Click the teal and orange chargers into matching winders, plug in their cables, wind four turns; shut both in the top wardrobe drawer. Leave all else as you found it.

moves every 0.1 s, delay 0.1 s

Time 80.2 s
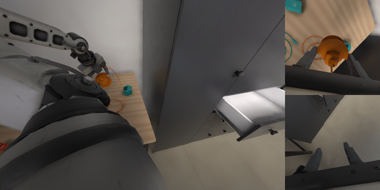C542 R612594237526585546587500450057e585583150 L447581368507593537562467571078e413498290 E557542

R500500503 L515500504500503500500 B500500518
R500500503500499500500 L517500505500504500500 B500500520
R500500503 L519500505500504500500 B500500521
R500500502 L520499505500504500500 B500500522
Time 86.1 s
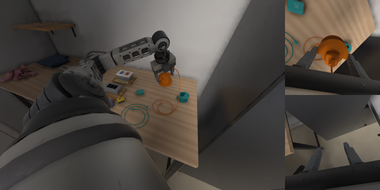C542 R612594239526585546588500452057e587583153 L535581371527593527591467525078e453552343 E557542

R500500501500499500500 L524499492500505500500 B500500525
R500500501 L523499492500505499500 B500500525
L524500491500504499500 B500500525
L525500490500505500500 B500500525
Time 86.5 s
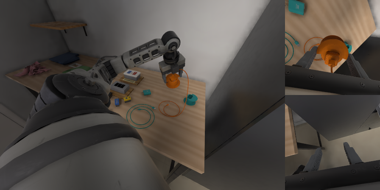C542 R612594240525585546588500452057e586583153 L547581367529593525593466518078e464557345 E557542

L525499490500505500500 B500500524
L524500490500505500500 B500500524
L524500489500505500500 B500500524
L523499489500505500500 B500500524
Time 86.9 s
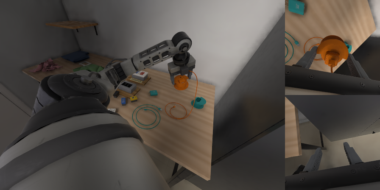C542 R612594240525585546588500452057e586583153 L558581363530593522594467511078e475560345 E557542

L522499489500505500500 B500500524
L522500488500504499500 B500500524
R500500499 L522500488500504499500 B500500523
R500500498 L522500488500505500500 B500500522
